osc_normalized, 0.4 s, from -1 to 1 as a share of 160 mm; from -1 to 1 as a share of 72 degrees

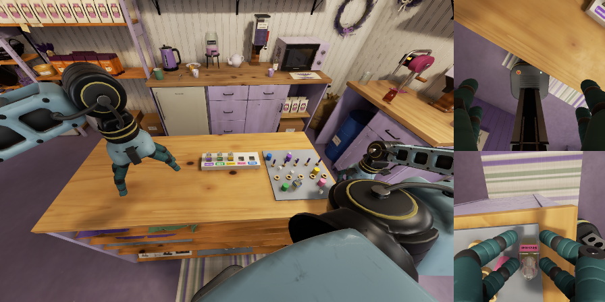R 111 -633 73, 0 -1 -100, -82 57 -1, 23, tips 19 -21 131, 19 19 131, -19 19 131, -19 -20 131. L 408 10 313, 0 0 -100, 0 -100 0, 112, tips 19 66 131, 19 -66 131, -19 -66 131, -19 66 131. Head -33 47. Camera 109 -34 638, 58 -37 -73, -54 -84 0

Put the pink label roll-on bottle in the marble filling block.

[0.005, -0.005, -0.005, 0.004, 0.002, 0.007, 0.84, 0.000, 0.041, -0.002, 0.000, -0.033, 0.000, 0.000, 0.015, -0.002, 0.000, -0.014, -0.002, 0.004, -0.008, -0.001, 0.000, 0.000, 0.000, -1.00, 0.000, 0.000, 0.000, 0.000, 0.000, 0.000, 0.000, 0.000, 0.000, 0.000, 0.000, 0.000, 0.000, 0.000]
